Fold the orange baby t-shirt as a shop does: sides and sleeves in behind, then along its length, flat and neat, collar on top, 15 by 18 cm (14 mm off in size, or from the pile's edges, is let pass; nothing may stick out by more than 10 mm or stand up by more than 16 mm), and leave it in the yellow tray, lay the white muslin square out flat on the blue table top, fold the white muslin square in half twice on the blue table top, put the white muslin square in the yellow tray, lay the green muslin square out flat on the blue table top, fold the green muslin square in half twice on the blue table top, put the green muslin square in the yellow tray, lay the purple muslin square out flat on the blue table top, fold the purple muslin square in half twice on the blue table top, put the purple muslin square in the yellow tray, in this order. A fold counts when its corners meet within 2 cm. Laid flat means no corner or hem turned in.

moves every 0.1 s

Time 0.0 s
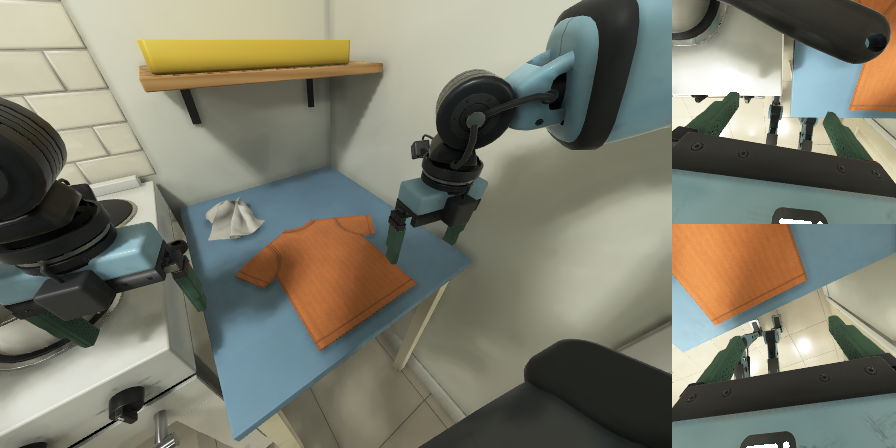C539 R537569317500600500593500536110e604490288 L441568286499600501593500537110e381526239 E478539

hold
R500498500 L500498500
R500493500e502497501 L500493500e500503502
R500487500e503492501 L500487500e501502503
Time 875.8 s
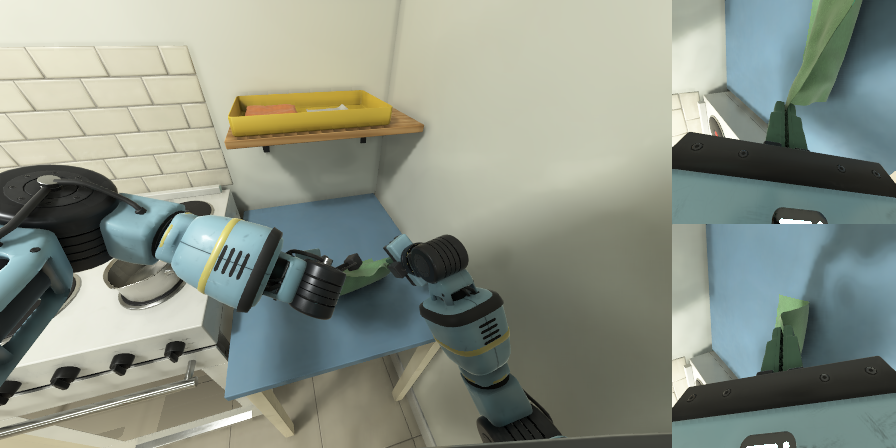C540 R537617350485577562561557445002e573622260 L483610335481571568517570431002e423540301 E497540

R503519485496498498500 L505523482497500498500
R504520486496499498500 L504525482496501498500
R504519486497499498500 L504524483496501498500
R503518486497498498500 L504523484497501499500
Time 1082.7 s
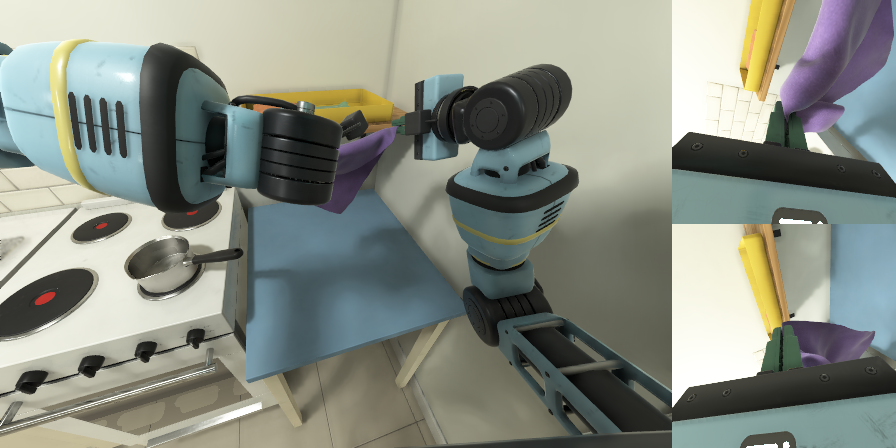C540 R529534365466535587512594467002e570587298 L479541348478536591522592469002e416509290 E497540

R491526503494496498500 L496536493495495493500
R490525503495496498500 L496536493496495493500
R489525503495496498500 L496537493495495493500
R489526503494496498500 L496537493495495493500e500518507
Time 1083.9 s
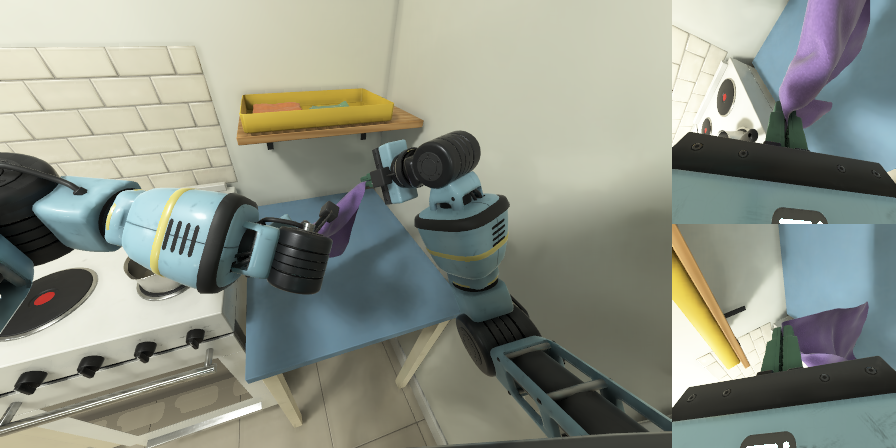C540 R517566368457557570527582450002e567597292 L475587339475560576556573461002e414536298 E497540

R492519502496497498500 L497528494496496494500e496516501
R493519502496497499500 L497526495497497495500e497514500
R494516502497497499500 L498523495497497495500e497514500
R495514501497497499500 L499520496498497496500e497513500
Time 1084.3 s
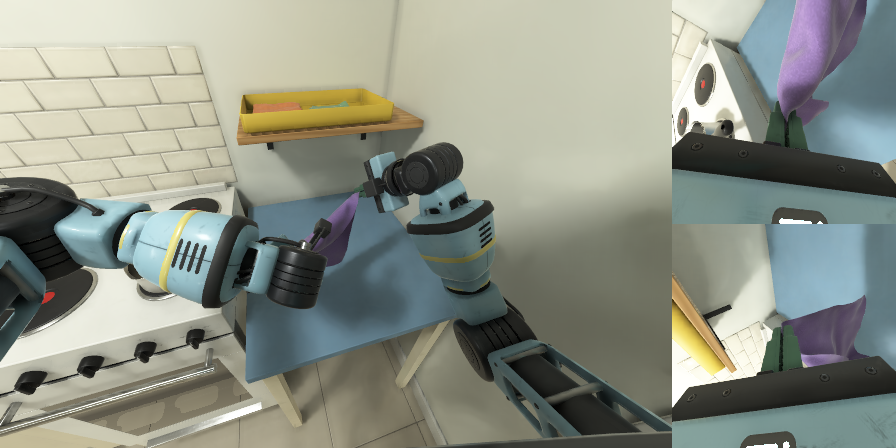C540 R514574369455561565531579447002e567598291 L474598337476566571564566460002e412543298 E497540

R495513501497498499500 L498518496498498497500e498512500
R496509501498499499500 L499513497498498497500e498508499
R498506500 L499509498
hold
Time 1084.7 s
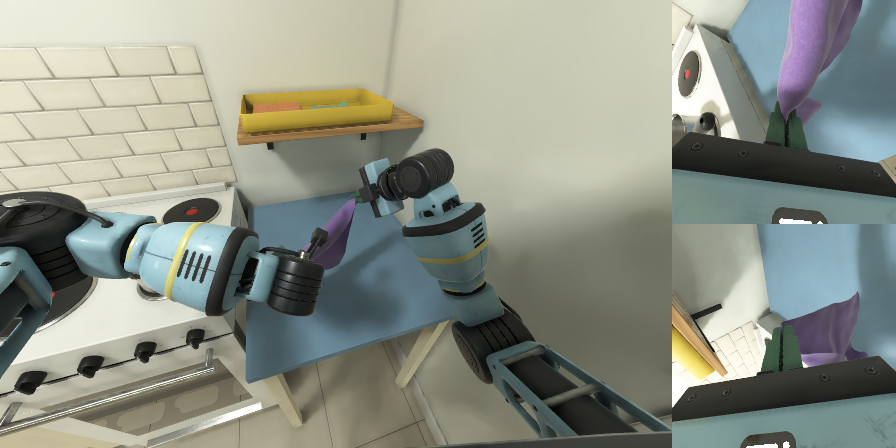C540 R512578369454564562533577445002e566599290 L473604335477569569568562461002e412547298 E497540

R500501500
hold
L500500500
hold
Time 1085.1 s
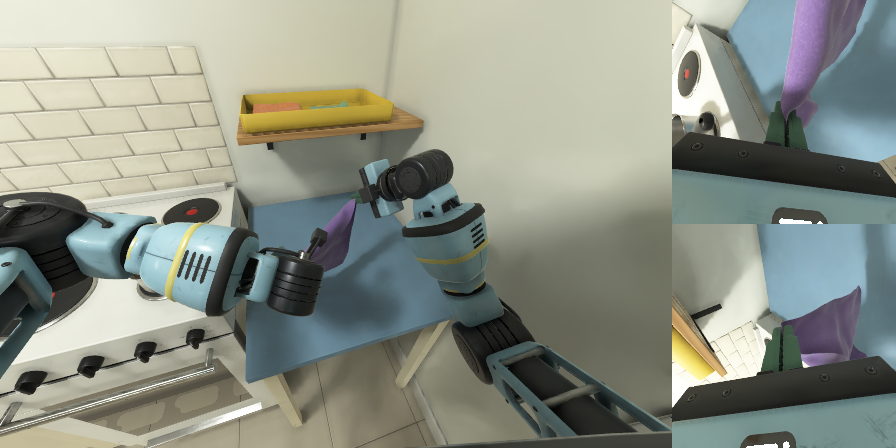C540 R512578369454564562533577445002e566599290 L473604335477569569568562461002e412547298 E497540

hold
hold
hold
hold
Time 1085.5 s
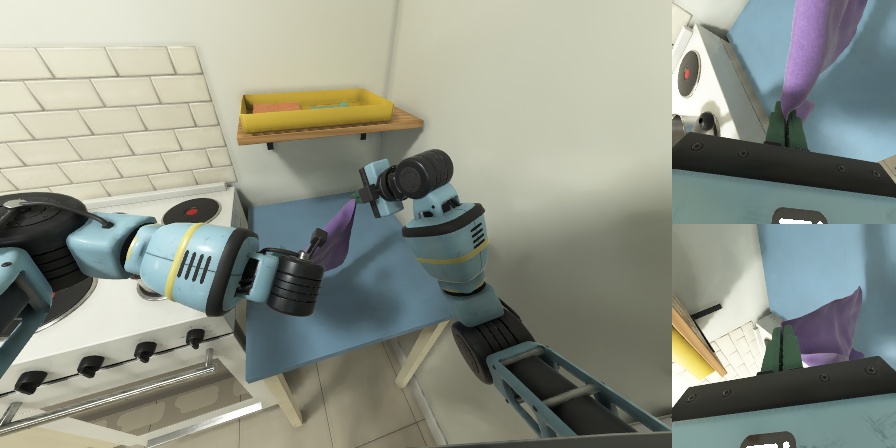C540 R512578369454564562533577445002e566599290 L473604335477569569568562461002e412547298 E497540

hold
hold
hold
hold
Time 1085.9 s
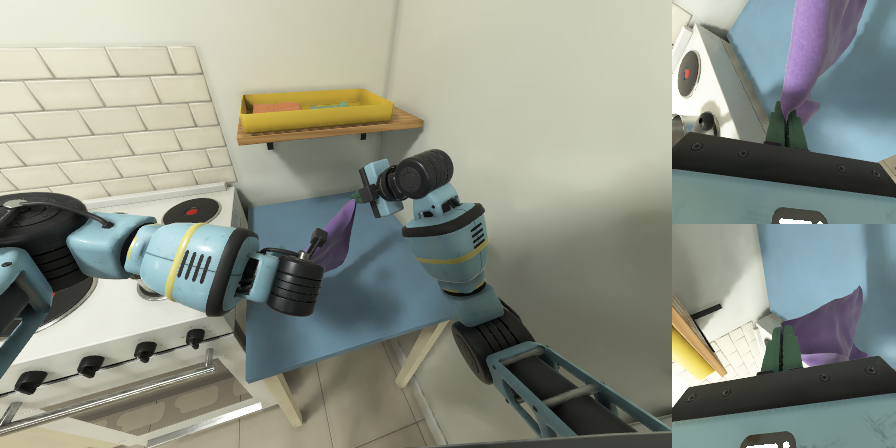C540 R512578369454564562533577445002e566599290 L473604335477569569568562461002e412547298 E497540

hold
hold
hold
hold
